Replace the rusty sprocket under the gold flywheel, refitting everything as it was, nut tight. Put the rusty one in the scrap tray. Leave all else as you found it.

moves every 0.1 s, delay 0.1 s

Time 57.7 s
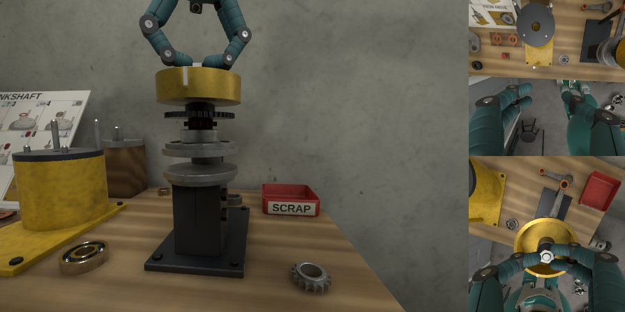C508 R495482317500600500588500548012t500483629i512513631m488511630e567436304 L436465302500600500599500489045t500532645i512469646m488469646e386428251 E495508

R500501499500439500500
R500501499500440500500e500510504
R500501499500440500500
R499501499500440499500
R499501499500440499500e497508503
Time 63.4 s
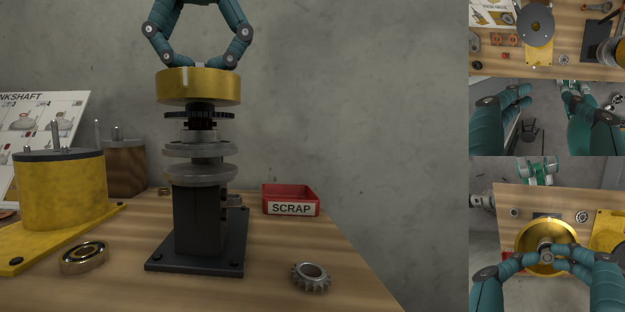C508 R495483317500600500400500498015t500481630i512512631m488513631e563412289 L436465302500600500599500489045t500532645i512469646m488469646e386428251 E495508

R500500500500470500500t500505498i500498498m500497498
R501500500500451500500t500506497i500498497
R500500500500442500500t500504498
R500500500500440499500t500504498i500497498e504513510
R500499500500440499500t500505498i500496498m500496498
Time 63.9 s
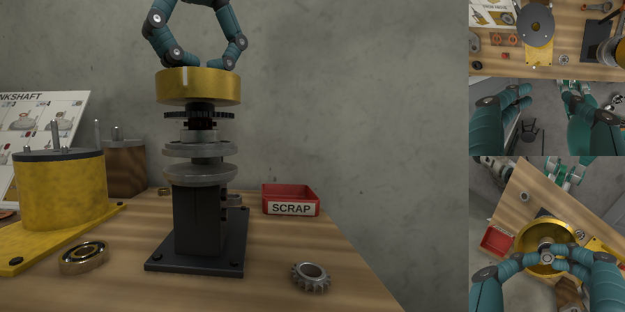C508 R495483317500600500421500439013t500483629i512512631m488513630e565417293 L436465302500600500599500489045t500532645i512469646m488469646e386428251 E495508

R500499500500440499500t500505497m500495498
R500500500500440500500t500506497i500495498
R500500499500440500500e502512508
R500499499500440499500t500507497i500495497m500493497
R499499499500439499500
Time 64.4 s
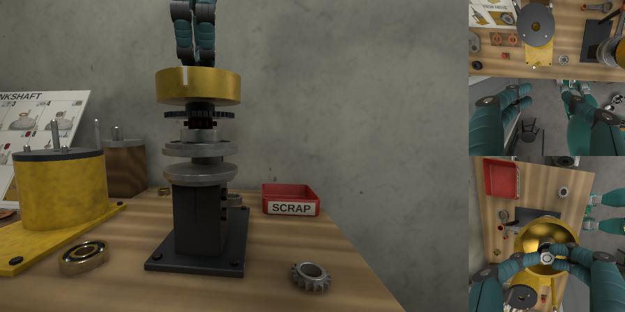C508 R495483317500600500519500402012t500483629i512511631m488513630e567424298 L436465302500600500599500489045t500532645i512469646m488469646e386428251 E495508

R499499499500439500500
R500499499500440500500e501511506
R500500499501440500500
R500499499501440499500
R500499499500440499500
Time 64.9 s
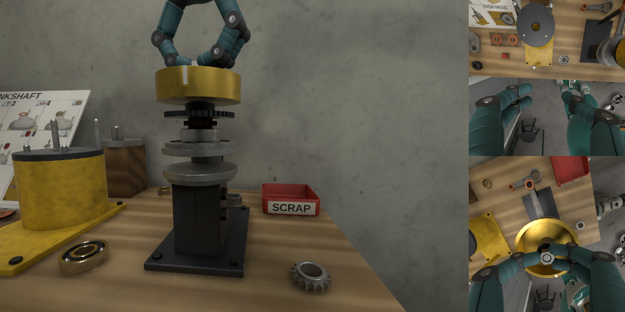C508 R495482318500600500596500473012t500483630i512511631m488513630e568431302 L436465302500600500599500489045t500532645i512469646m488469646e386428251 E495508

R500499499500439499500e500509504
R500499499500440500500
R500499499500440500500
R500499499500440500500
R500499499501440500500e501508503
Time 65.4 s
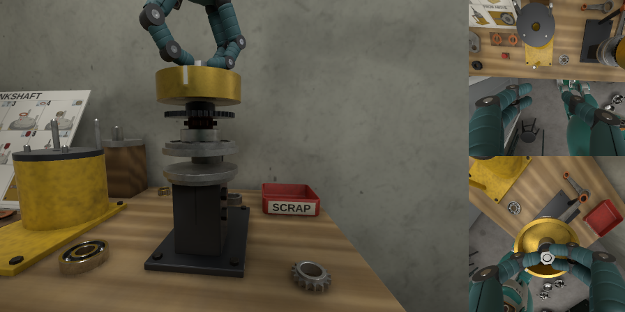C508 R495482317500600500567500575012t500483630i512511631m488513631e567437305 L436465302500600500599500489045t500532645i512469646m488469646e386428251 E495508

R500499500501439500500
R500499500500440500500
R500499500500440499500e501501500
R500499500500440499500e501498499
R500499500500440500500
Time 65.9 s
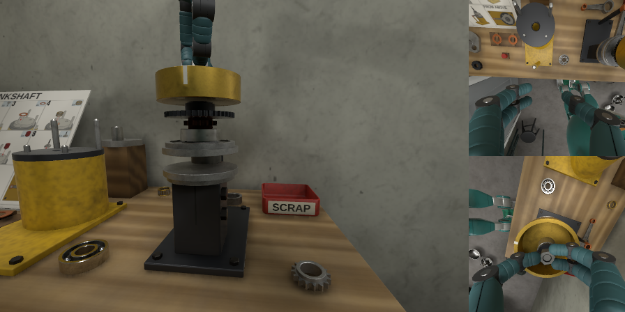C508 R495482317500600500463500593012t500483630i512511631m488513631e566441306 L436465302500600500599500489045t500532645i512469646m488469646e386428251 E495508

R500499500500444500500
R500499500500464500500e498502501
Rt500505497i500496498m500493496
R500499500500498500500t500504498i500497499m500494497
Rm500493496
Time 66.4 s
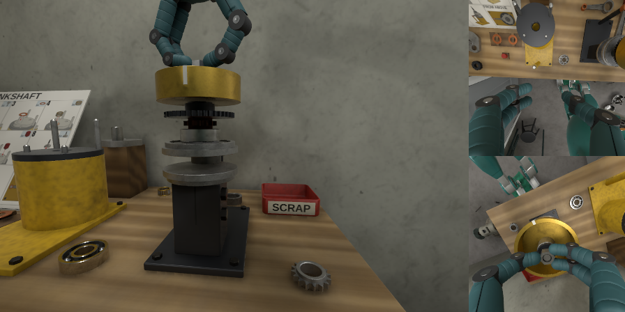C508 R495482317500600500409500542012t500483630i512511631m488513631e566443307 L436465302500600500599500489045t500532645i512469646m488469646e386428251 E495508

Rt500503499i500498499m500495498
R500500500500501500500t500501499i500499499m500498499
Rt500499500i500501500m500501500
R500500500500503500500t500498500i500502500m500503500
R500500500500508500500t500497500i500504500m500504500
R500500500500526500500t500496500i500505500m500505500
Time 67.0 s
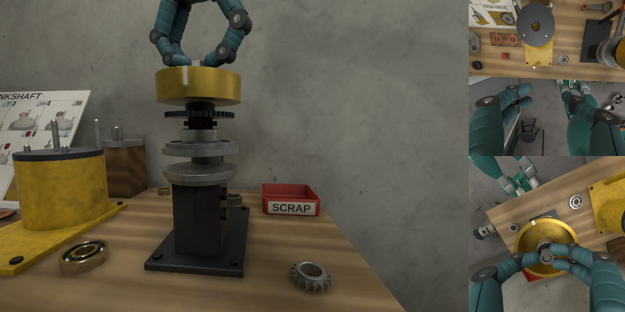C508 R495482317500600500411500545015t500481630i512512631m488515631e566442307 L436465302500600500599500489045t500532645i512469646m488469646e386428251 E495508

R500500500499545500500t500496500i500508500m500505500
R500500500499554500500t500499500
R500500500500555501500e502489496
R500500500500557501500
R500500499500557500500
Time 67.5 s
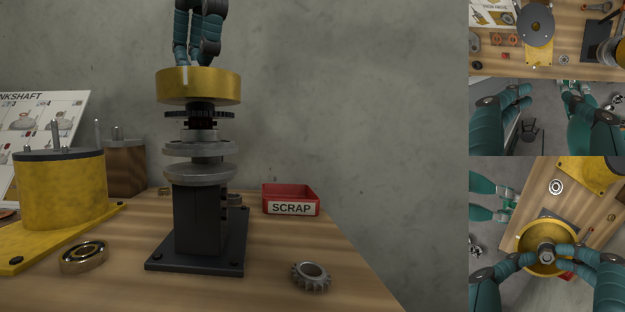C508 R495482317500600500476500597025t500478630i512520631m488520631e567438305 L436465302500600500599500489045t500532645i512469646m488469646e386428251 E495508

R500501500500556500500
R500500500500556501500i500500499e501488495
R500500500500557501500
R500499500500557500500
R500500500500557500500
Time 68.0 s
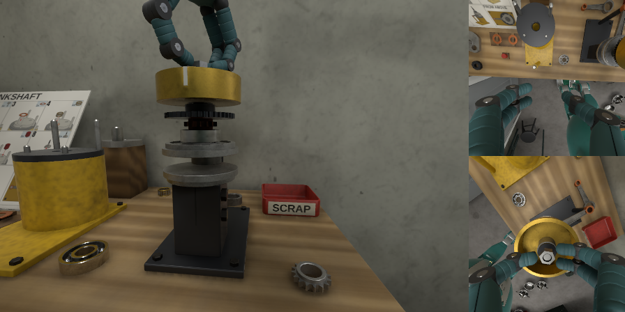C508 R495482317500600500563500577025t500478630i512520631m488520631e567434303 L436465302500600500599500489045t500532645i512469646m488469646e386428251 E495508

R500500500500556501500e499486493
R500500500500556501500
R500499500500556501500
R500500500500557501500
R500500500500557500500
